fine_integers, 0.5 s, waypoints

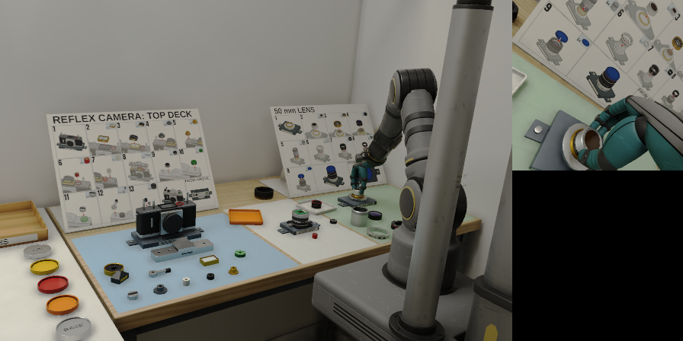R 517 -277 47, 0 0 -100, 95 -31 0, 27, tips 12 19 104, 18 59 105, 3 59 105. Base. Camera -487 790 499, 80 -54 -28, -55 -84 6
51724,-27672,4712,-25426,-18373,16,2723,1222,1888,10425,1802,5873,10498,343,5868,10507,0,0,0

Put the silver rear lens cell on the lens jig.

51730,-27612,3675,-25424,-18372,14,1226,1285,3489,10026,1696,4854,10210,322,5243,10307,-1,-3,0
